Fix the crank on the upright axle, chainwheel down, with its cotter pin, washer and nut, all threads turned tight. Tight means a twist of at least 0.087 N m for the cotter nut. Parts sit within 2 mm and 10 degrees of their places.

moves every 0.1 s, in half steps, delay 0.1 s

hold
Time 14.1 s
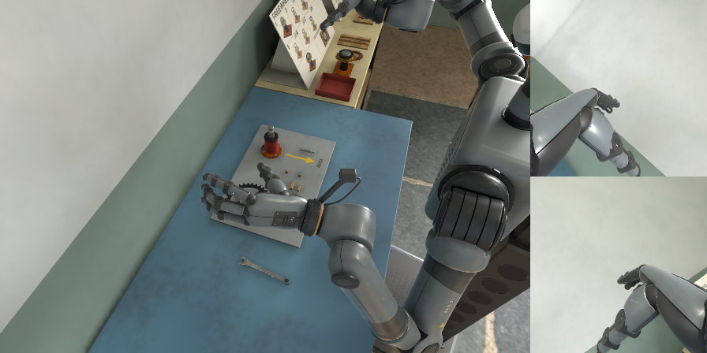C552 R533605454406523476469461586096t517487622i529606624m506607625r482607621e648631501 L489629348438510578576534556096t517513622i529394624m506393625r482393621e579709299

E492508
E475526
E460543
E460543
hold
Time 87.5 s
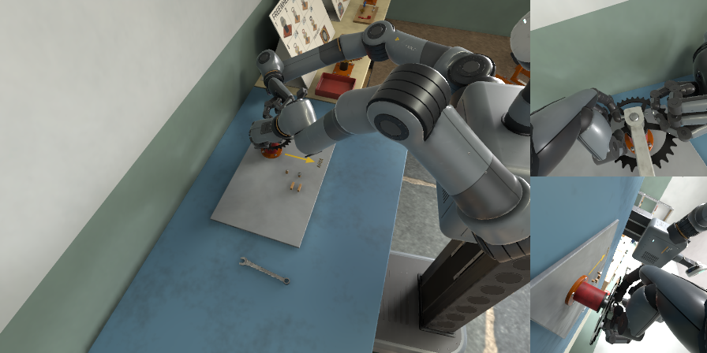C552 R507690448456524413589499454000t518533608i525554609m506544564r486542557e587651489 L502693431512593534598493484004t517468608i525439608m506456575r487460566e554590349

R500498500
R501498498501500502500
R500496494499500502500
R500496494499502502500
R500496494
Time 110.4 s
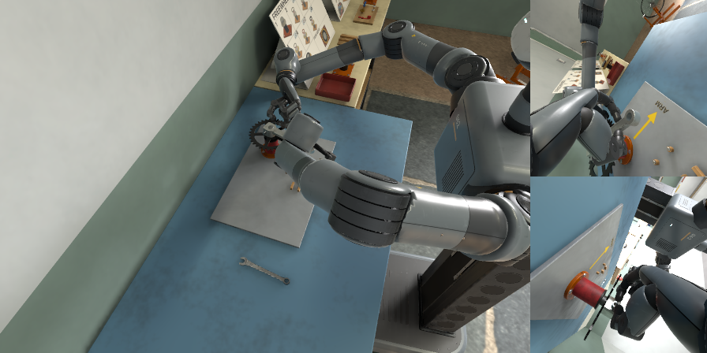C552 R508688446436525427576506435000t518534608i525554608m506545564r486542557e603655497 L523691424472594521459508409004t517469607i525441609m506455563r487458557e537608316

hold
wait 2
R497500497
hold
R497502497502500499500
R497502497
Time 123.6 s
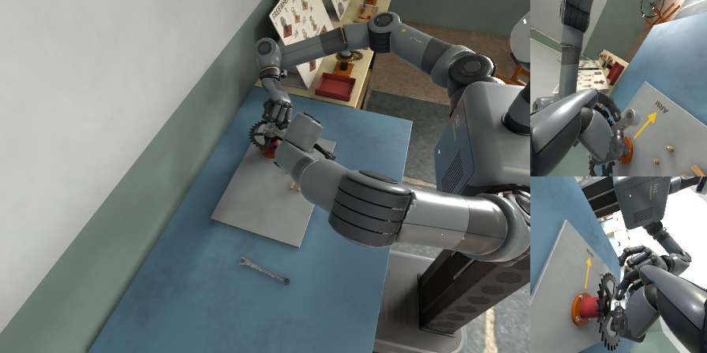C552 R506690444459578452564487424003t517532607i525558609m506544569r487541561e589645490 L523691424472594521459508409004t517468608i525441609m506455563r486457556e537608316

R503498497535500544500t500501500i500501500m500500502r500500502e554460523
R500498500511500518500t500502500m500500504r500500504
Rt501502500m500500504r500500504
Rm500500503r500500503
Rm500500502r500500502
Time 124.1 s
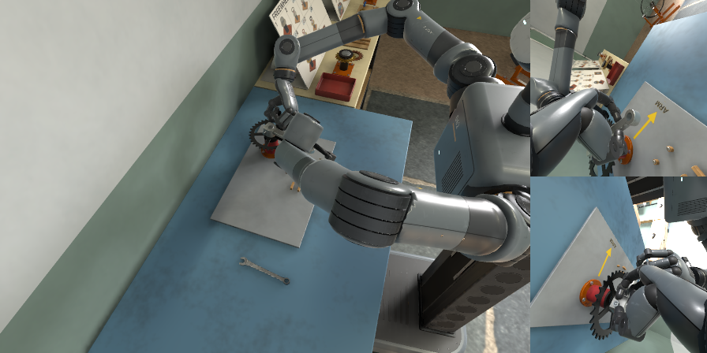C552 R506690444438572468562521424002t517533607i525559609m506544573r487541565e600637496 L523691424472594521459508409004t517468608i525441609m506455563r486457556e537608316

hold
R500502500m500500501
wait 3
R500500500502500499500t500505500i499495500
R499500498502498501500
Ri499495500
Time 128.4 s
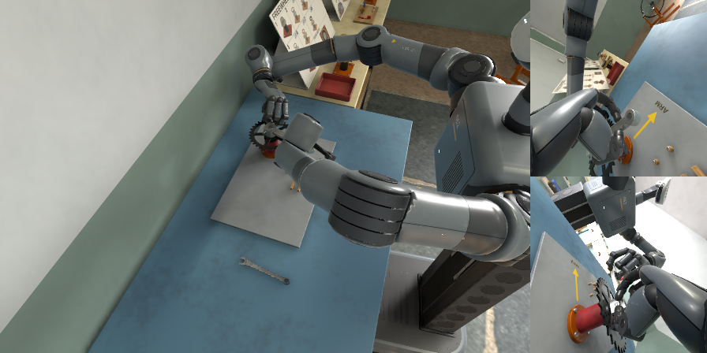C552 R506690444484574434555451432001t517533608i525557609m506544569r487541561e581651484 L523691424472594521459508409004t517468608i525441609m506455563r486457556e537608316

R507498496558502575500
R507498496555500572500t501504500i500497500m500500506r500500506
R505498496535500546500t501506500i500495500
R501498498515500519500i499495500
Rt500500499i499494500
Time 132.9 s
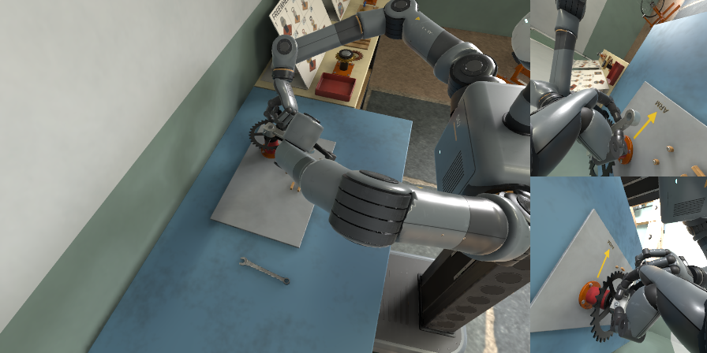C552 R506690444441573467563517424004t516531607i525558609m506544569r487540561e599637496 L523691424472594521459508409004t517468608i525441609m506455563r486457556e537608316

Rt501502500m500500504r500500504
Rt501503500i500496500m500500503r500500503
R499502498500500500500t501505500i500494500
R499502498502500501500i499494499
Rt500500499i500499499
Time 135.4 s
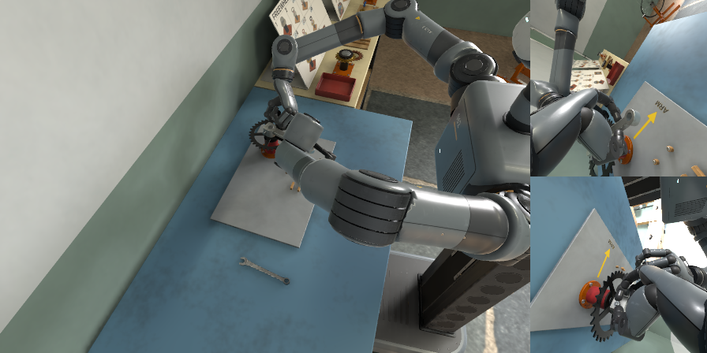C552 R506690444440573467563517425001t517533608i525556609m506543572r487540564e599637496 L523691424472594521459508409004t517468608i525441609m506455563r486457556e537608316

R498502499499500498500t501504498i500496497m500500499r500500499
R498502499499500496500t501505497i500495496m500500497r500500497
R496500501493500491500t501507497i500494496
R494500502475500468500m500500497r500500497
R491500505453500440500m500500497r500500497
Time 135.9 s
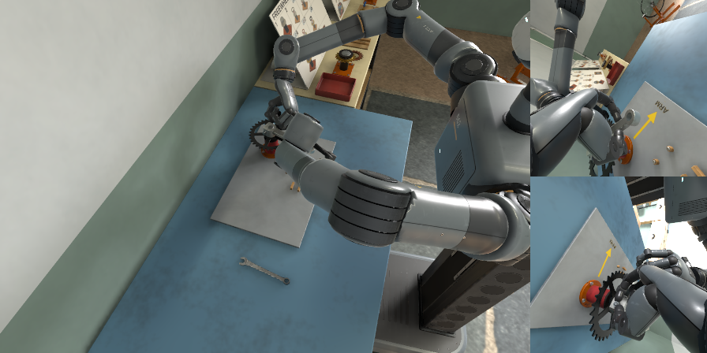C552 R506690443439572468563520425000t517534607i525555609m506544573r487540565e599637496 L523691424472594520459508409004t517468608i525441609m506455563r486457556e537608316

R489502505442500425500m500500497r500500497
R490504503445500428500t502508497i500492496m500500497r500500497
R494504500465500454500t502509496i499491495m500500497r500500497
R497504497485500481500t501507497i499493496
R499504496496500495500t501502499i500498499m500500501r500500501
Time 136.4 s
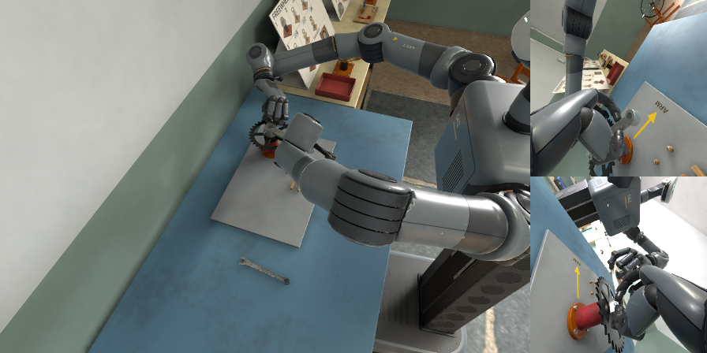C552 R506690444482574435556453431000t517535608i525555609m506544568r487540560e581650484 L523691424472594520459508409004t517468608i525441609m506455563r486457556e537608316

R499502496499500496500t500499500i500501500m500500502r500500502
R499502496502500499500i500502500
R501502496508500508500t500498500i500503500
R503502495528500536500
R505502495548500561500t500498500
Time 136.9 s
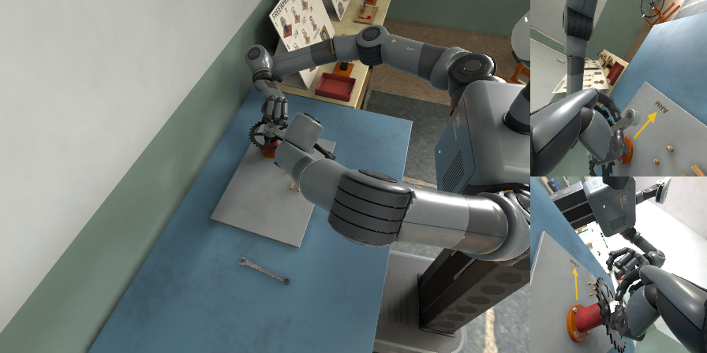C552 R506690444483573434554451432000t517534607i525556609m506544569r487540561e581651484 L523691424472594520459508409004t517468608i525441609m506455563r486457556e537608316

R509500493557500573500t500498501e588428555
R507498494555500572500t500503501i500497500m500500506r500500506
R505498496535500546500t500506501i499495500
R501498498514500519500t500506500i499495500
Rt500501499i500499499
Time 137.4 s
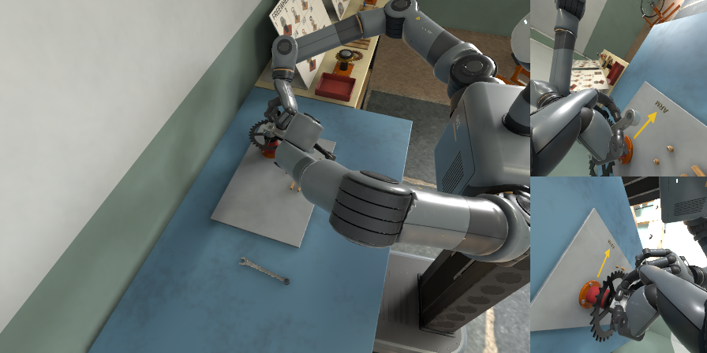C552 R506690443439572468563520425000t517534608i525555610m506543574r487540565e600636496 L523691424472594520459508409004t517468608i525441609m506455563r486457556e537608316

R498502499499500498500t501505497i500495496m500500499r500500499
R498502499499500496500t501510494i499491493m500500497r500500497
R498500499493500491500t502513493i499488492
R494500502474500466500m500500497r500500497
R492500502452498438500m500500497r500500497
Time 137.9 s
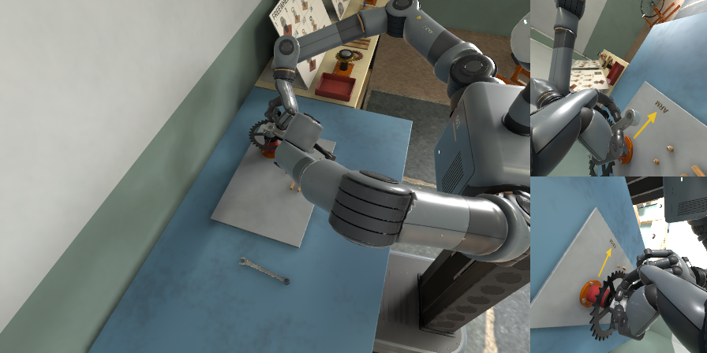C552 R506690443439573468563519424000t517534608i525555609m506544572r487540564e600636496 L523691424472594520459508409004t517468608i525441609m506455563r486457556e537608316

R490500503443498427500m500500497r500500497
R490502503446500430500m500500497r500500497
R494502500465500454500
R497502497485500481500t501510495i499490494m500500498r500500498
R499502496496500493500t501503498i500497498m500500501r500500501
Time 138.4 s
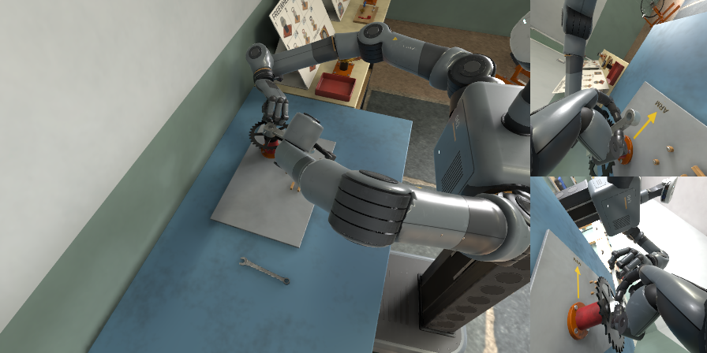C552 R506690444482574435556453432000t517534608i525555609m506544568r487540560e581650484 L523691424472594520459508409004t518468608i525441609m506455563r486457556e537608316

Rt500499500i500501500
R499502496502500501500t500499500i500502500
R501502496507500509500t500498500i500503500
R503500495526500534500
R505500495548502561500
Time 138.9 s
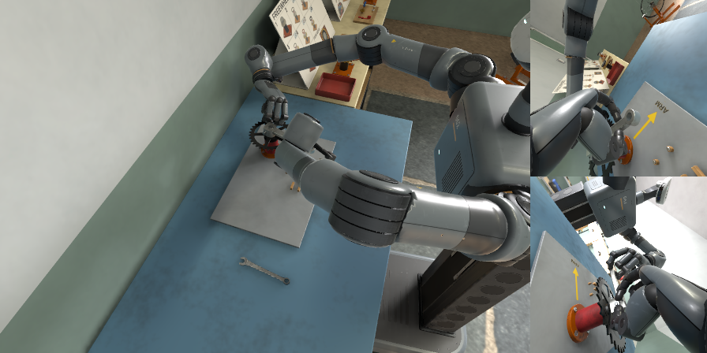C552 R506690444483574435556453432001t517533607i525557609m506544569r487540561e581650484 L523691424472594520459508409004t518468608i525441609m506455563r486457556e537608316

R507498496558502575500t499498501e590426556
R507498496557500571500t500501501i500497500m500500506r500500506
R505500496535500546500t500501500i500495500
R501500498513500517500i500495500
hold
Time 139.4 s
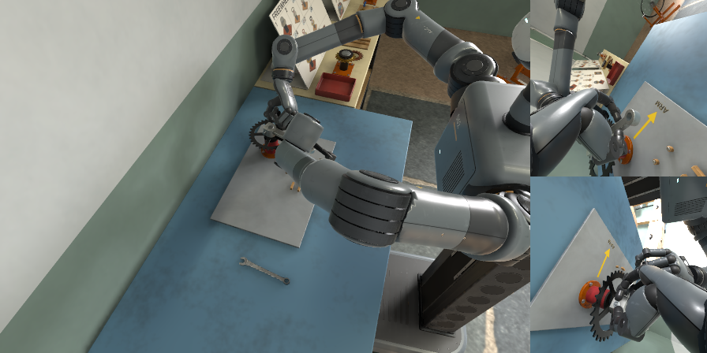C552 R506690443439572468563520425001t518532608i525556609m506544574r487540565e600636496 L523691424472594521460508409004t517468608i525441609m506455563r486457556e537608316

Rt500504499i500497498
Rt501508497i500494495m500500497r500500497
R496500501494500493500t501512495i499490493
R494500502474500466500i499488492m500500497r500500497
R493500504452500438500t502512494i499487491m500500497r500500497
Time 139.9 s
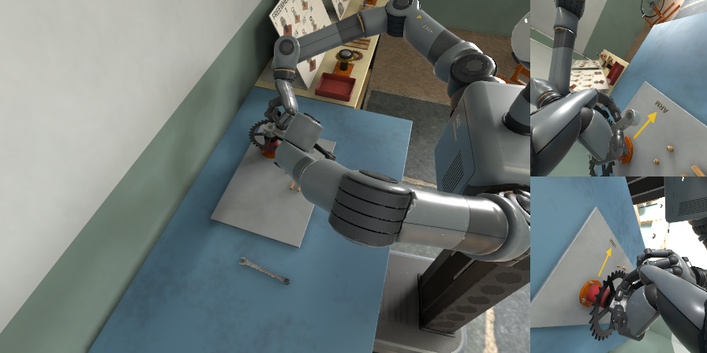C552 R506690443438572469562521425000t518534607i525555610m506544573r487540565e599636496 L523691424472594520459508409004t517468608i525441609m506455563r486457556e537608316

R491500505443498427500m500500497r500500497
R492502502445498428500m500500497r500500497
R494502500465500454500t503511495m500500497r500500497
R497500497485500481500t502509497i499490493
R501500496496500495500t501503499i500496498m500500501r500500501
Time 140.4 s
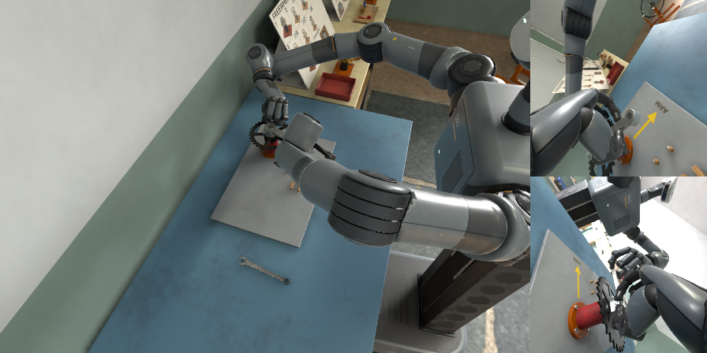C552 R505690444481575436557455431000t516535606i525556610m506544569r487540560e581650484 L523691424472594520459508409004t517468607i525441609m506455563r486457556e537608316

R501500496499500496500t500499500i500501500
R501500496500500500500t500498500i500502500
R501500496507500509500t500498500i500503500
R503500495528500534500t500498500
R505500495548500561500
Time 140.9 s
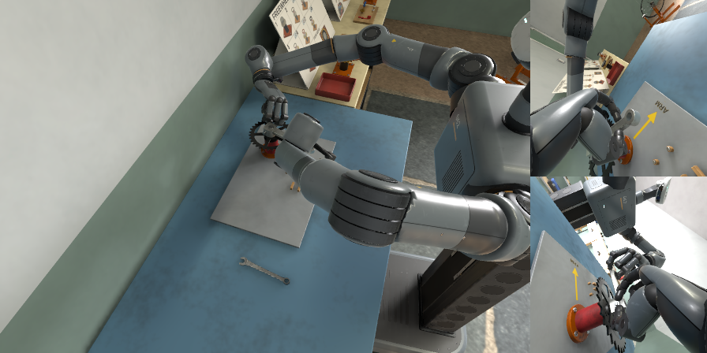C552 R506690444482574435555453431001t517533606i525557610m506544569r487540561e581650484 L523691424472594520459508409004t517468607i525441609m506455563r486457556e537608316

R509500493558500575500t499498501
R507498496555500572500e586438543
R503498497535500544500
R501498498512500515500i500502500m500500501r500500501
Rt500501500i500502499m500500503r500500503
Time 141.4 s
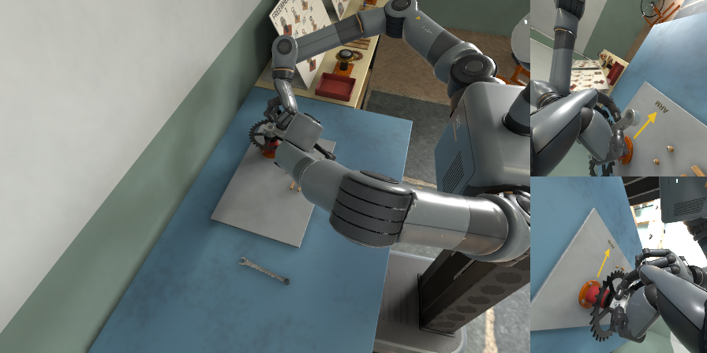C552 R506690443439572468563520425003t516531607i525558610m506544569r487540561e599636496 L523691424472594521460508409004t517468608i525441609m506455563r486457556e537609316

hold
Rt501503501i500495499m500500505r500500505
R499502498500500500500t501505501
Ri500494500
Rt500499500i499495500
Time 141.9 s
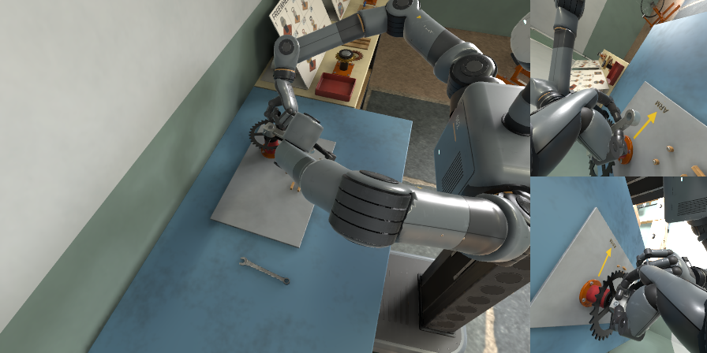C552 R506690443438572468562521425000t517534608i525556609m506544574r487540566e600636496 L523691424472594520459508409004t517468608i525441609m506455563r486457556e537608316

Rt501502498i500497498
Rt501503498i500497497m500500498r500500498
R496500501496500493500t501506498i500496497m500500497r500500497
R494500502475498468500t501506498i500495497
R491500505453498440500t501507498i500494497m500500497r500500497
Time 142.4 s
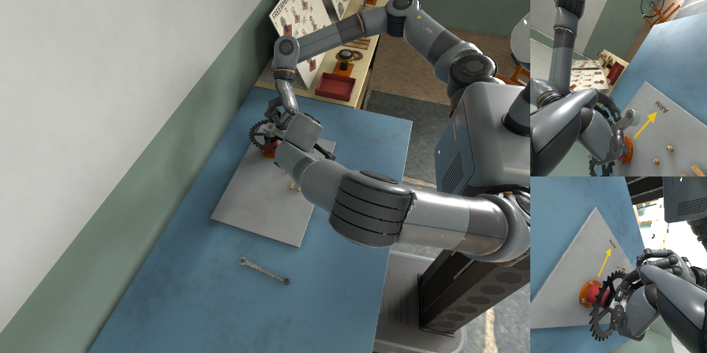C552 R506690443440573468563519424000t517534607i525555609m506544573r487540565e599636496 L523691424472594520459508409004t517468608i525441609m506455563r486457556e537608316

R489502505443500427500t501507497i500493496m500500497r500500497
R490502503445500428500t501508497m500500497r500500497
R494504500465500454500i499492495m500500497r500500497
R497504497485500481500t501506497i500493496
R499502496496500493500t500502499i500498499m500500501r500500501
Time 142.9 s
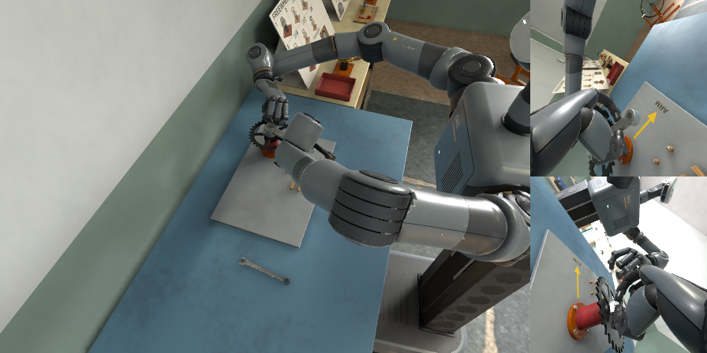C552 R506690444482574435556453432000t517535607i525555610m506544569r487540561e581650484 L523691424472594520459508409004t518468607i525441609m506455563r486457556e537608316

Rt500499500i500501500
R499502496502500501500t500499500i500502500
R499502496507500511500t500498500i500503500
R503502495526500534500
R505500495547502560500t500498501
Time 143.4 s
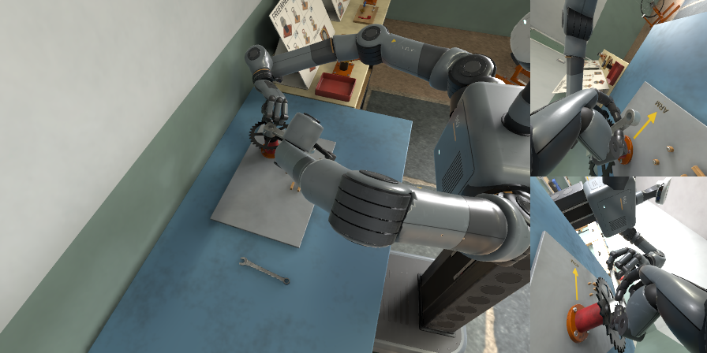C552 R506690444482574435556453432000t517533607i525557609m506544570r487540562e581650484 L523691424472594520459508409004t517468607i525441609m506455563r486457556e537608316

R509498493557500573500t499498501
R509498493557500571500t500500501i500497500m500500505r500500505e586438543
R503498497535500546500t500501500i500494499e556460524
R499498498514500519500
Rt500502500i500499499
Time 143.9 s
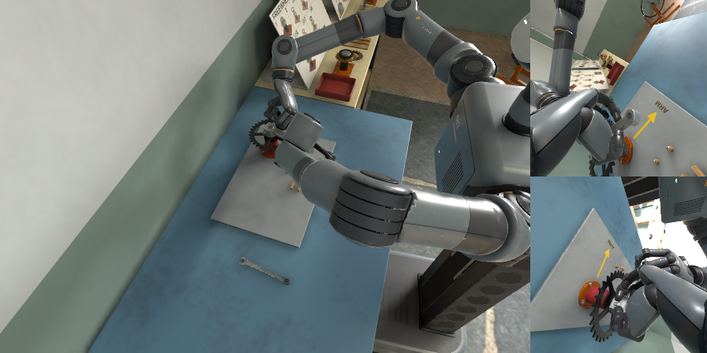C552 R506690443439572468563520425001t518532608i525555609m506544574r487540565e599636496 L523691424472594520460508409004t517468608i525441609m506455563r486457556e537608316

R496502501499500498500t500504498i500496497m500500499r500500499
Rt501508497i500493495m500500497r500500497
R498502501494500491500t501512495i499488493
R494502502474500466500m500500497r500500497
R493502504452500438500t501512495i499487492m500500497r500500497
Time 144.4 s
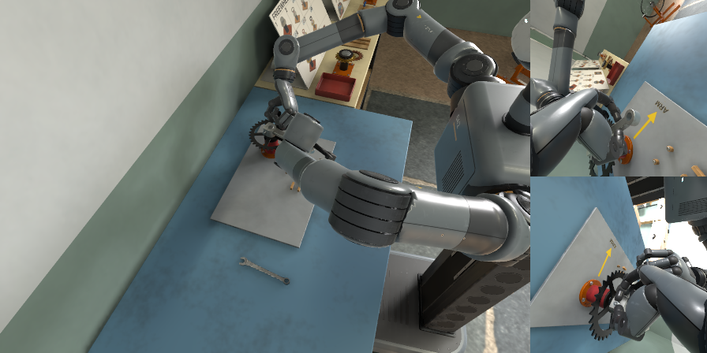C552 R506690443439573468563519425000t518534607i525556610m506544572r487540564e599636496 L523691424472594521460508409004t517468608i525441609m506455563r486457556e537608316

R490502503442500425500t502512494m500500497
R490504503443498428500i499487491m500500497r500500497
R494504500463498454500m500500497
R497502497486500481500t502509496i499490493m500500498
R499502496496500493500t501503499i500496498m500500501r500500501
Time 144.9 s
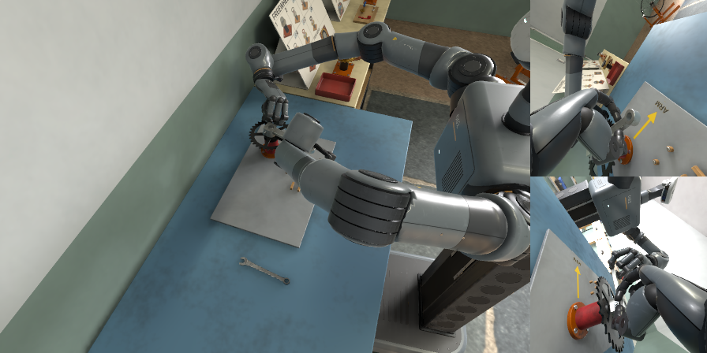C552 R505690444482574435556453432000t516534607i525556610m506544568r487541560e581650484 L523691424472594520459508409004t518468608i525441609m506455563r486457556e537608316

Rt500499500i500501500m500500502
R501502496500500500500t500498500i500502500
R501502496507500509500t500497500i500503500
R503500495528500534500
R505500495548502561500
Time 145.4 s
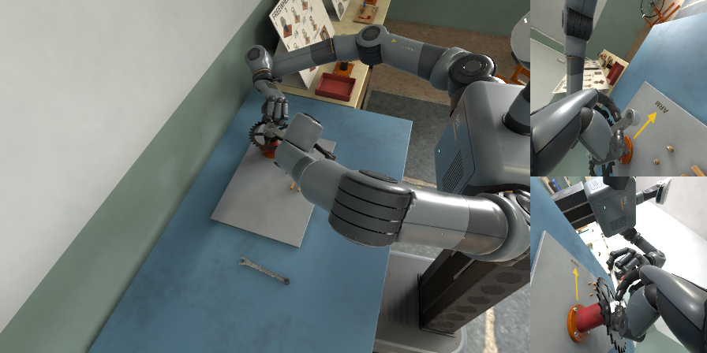C552 R506690444483574435556453432002t517533606i525557610m506544569r487541561e581650484 L523691424472594520459508409004t517468608i525441609m506455563r486457556e537608316

R507498494557500573500t499498501
R507498494555500572500t500502502i500495499m500500506r500500506e584436541
R503498497535500546500t500505501i499493499e554458523
R501498498513500517500i499493499
Rt500505500i500499499
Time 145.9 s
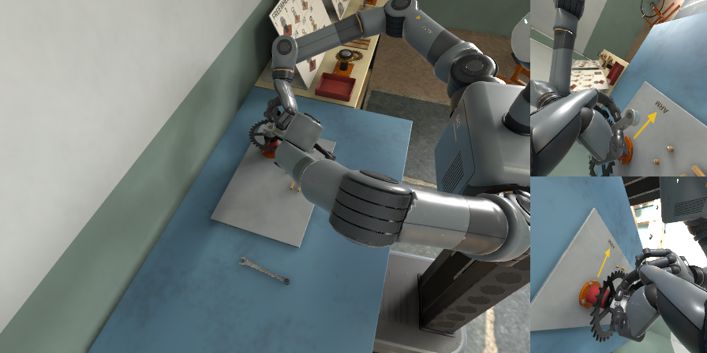C552 R506690443439572468563520425000t517533608i525555610m506544573r487540565e599635496 L523691424472594520460508409004t517468608i525441609m506455563r486457556e537608316

Rt501502499i500495497
Rt501506497i499491494m500500497r500500498
R498502499493500491500t502510494i499486491r500500497
R494500502474500466500t502511494m500500497
R490500503452500438500t502511495i499487492m500500497r500500497
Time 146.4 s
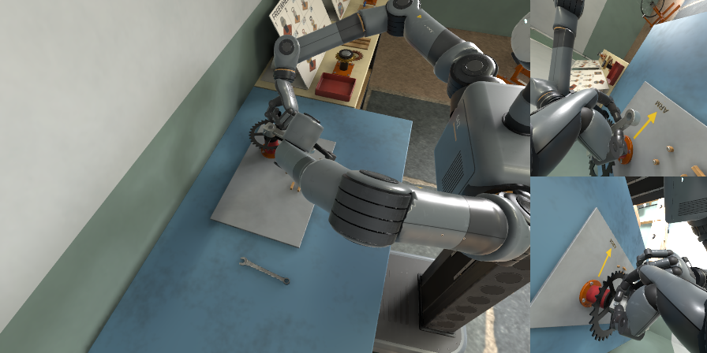C552 R506690443438572468563521425000t517534608i525555610m506544573r487541566e599635496 L523691424472594520459508409004t517468608i525441609m506455563r486457556e537608316

R488502503443500427500t502512494i499487491m500500497r500500497
R488502503445500428500t502513494i499486491m500500497
R492504500465498454500m500500497r500500497
R495504497485500481500t502510496i499489493
R496504495496500493500t501503499i500496498m500500501r500500501
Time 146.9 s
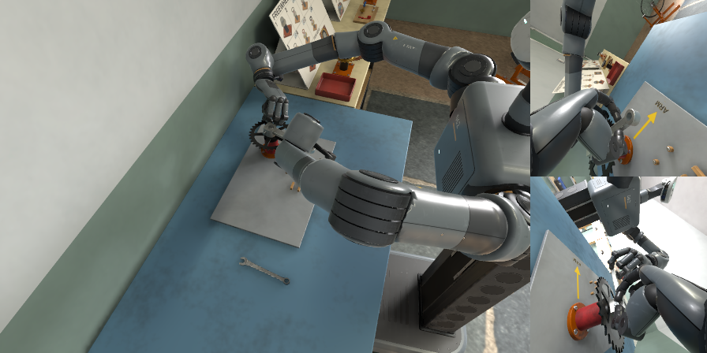C552 R506690444483574435556453432000t517535608i525554610m506544568r487541561e581649484 L523691424472594520459508409004t518468608i525441609m506455563r486457556e537608316

R498502494499500496500t500499500i500501500
R498502494500500500500t500498500
R499502496507500509500t500498500i500503500
R503502495528500534500t499497501i500503500
R505502495548500561500t499496501i500503500
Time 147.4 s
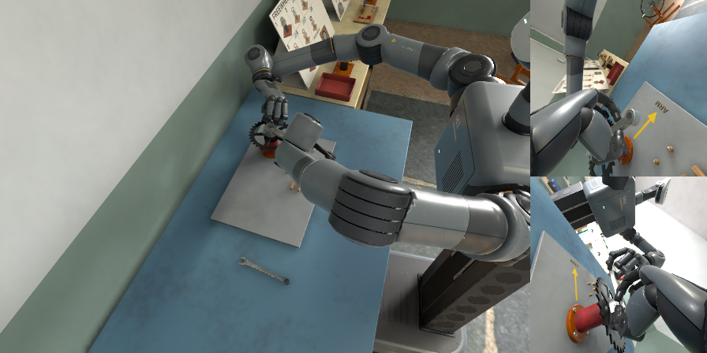C552 R506690444483574435556453432000t517533607i525556610m506544569r487541562e581650484 L523691424472594520459508409004t518468608i525441609m506455563r486457556e537608316

R509500493557500573500t499496501
R507500494555500572500t500503500i500495498m500500506r500500505
R503498495535500546500t500506500i499493498
R501498498514500519500r500500504
R498500499t500499500i500499499
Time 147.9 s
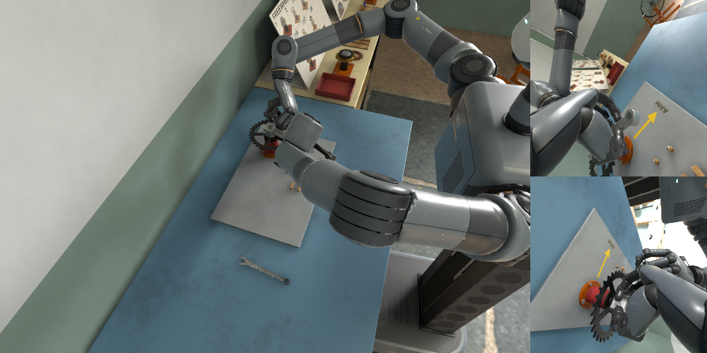C552 R506690443439572468563520425000t517533608i525555610m506544573r487540565e599636496 L523691424472594520460508409004t517468608i525441609m506455563r486457556e537608316

R496500499499500498500t501504497i500494496m500500499r500500499
R496500499499500496500t501508495i499490493m500500497r500500497
R496500499493500491500t501512494i499487491
R494500502474500466500i499487492m500500497r500500497e460518484
R492500502452500438500m500500497r500500497
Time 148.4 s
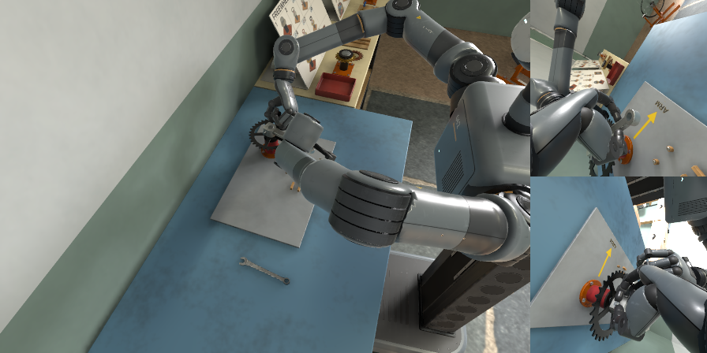C552 R506690443438572468563521425000t518534607i525555610m506544573r487541565e599636496 L523691424472594520459508409004t517468608i525441609m506455563r486457556e537608316

R488500503442500425500t501510496i499489493m500500497r500500497
R490502503443500428500t502511495i499488492m500500497r500500497
R494502500463500454500i499487491m500500497r500500497
R497502497485500481500t501509496i499490494m500500498
R499502496496500495500t501503499i500497498m500500501r500500501
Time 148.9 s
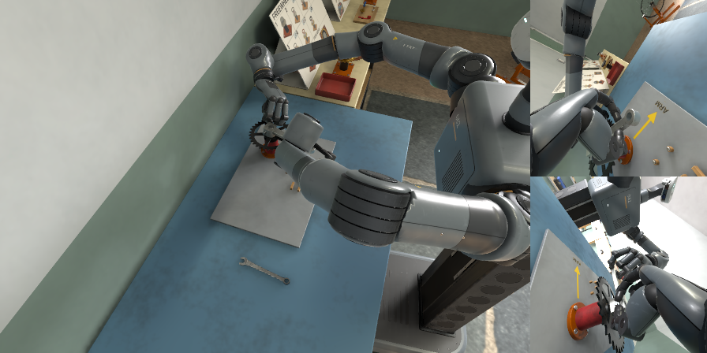C552 R506690444482574435556453432000t517534607i525555610m506544568r487541560e581650484 L523691424472594520459508409004t518468607i525441609m506455563r486457556e537608316

R499502496499500496500t500499500i500501500m500500502r500500502
R499502496502500499500i500502500
R499502496507500509500t500498500i500503500
R503500495526500534500t499497500
R505500495547500560500e569432554
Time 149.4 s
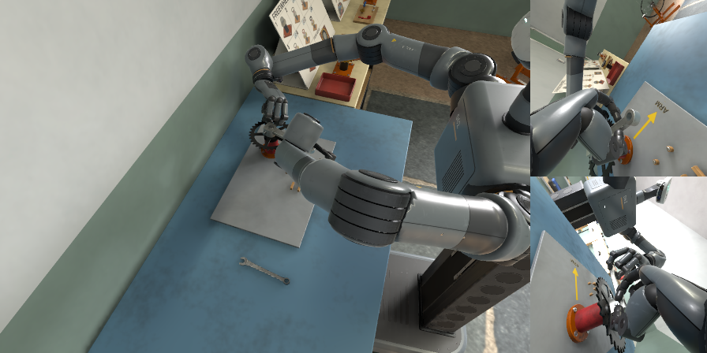C552 R506690444483574434555452432001t518533607i525556610m506544569r487541561e581650484 L523691424472594520459508409004t517468608i525441609m506455563r486457556e537608316

R507498494557500573500i500501500
R507500496557500571500t499498501
R503498497535500546500
R501498498
Rt500501500i500501500m500500501r500500501
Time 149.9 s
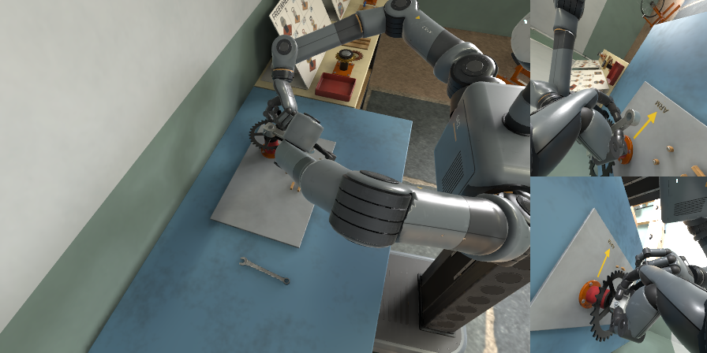C552 R506690443439572468563520425005t517530607i525558610m506544569r487541561e599636496 L523691424472594521460508409004t517468608i525441609m506455563r486457556e537608316

Rt500502500i500502500m500500503r500500503
Rt500504500i499496499m500500506r500500506
R499502498501500502500t500506500i499494499
R499502498502500501500m500500503r500500503
Rt500504500i500500499
